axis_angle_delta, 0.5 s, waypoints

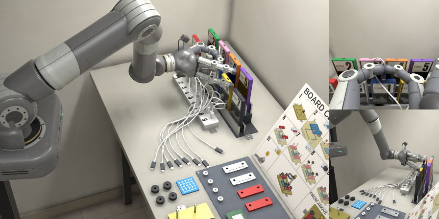R 682 409 193, 96 26 -6, 26 -97 -3, 0, tips 0 -11 158, 30 127 154, 0 8 161, -30 127 155. Base. Camera 361 -1024 1251, 7 74 -67, 100 -9 1

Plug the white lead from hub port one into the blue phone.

position: -0.6 -0.3 -1.8; rotation: -0.08 0.99 -0.08 0.6; thumb: 0.0 1.5 -1.0; index: 0.0 0.0 0.0; middle: 0.0 -2.6 -1.8; ring: 0.0 -0.2 0.2
base: 0.0 0.0 0.0
